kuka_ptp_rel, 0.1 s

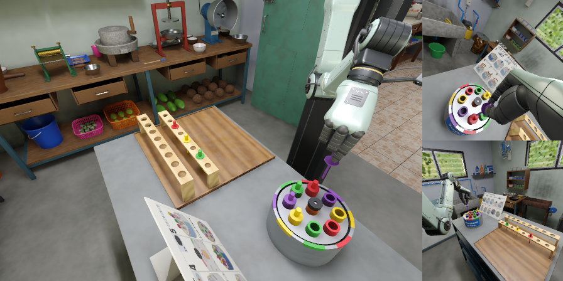R joints -54 14 125 -16 -105 17, 405 387 286, 0 -1 -100, 88 47 -1, 1, tips 20 41 149, 22 69 151, 8 54 76, -13 52 67. Torso joints 818. Camera 840 594 648, -32 -69 -65, -90 43 0

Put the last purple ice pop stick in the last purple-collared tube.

PTP_REL {A1 -1.17, A2 -0.55, A3 -1.86, A4 -0.52, A5 2.09, A6 1.51}
GRIP(0.0)
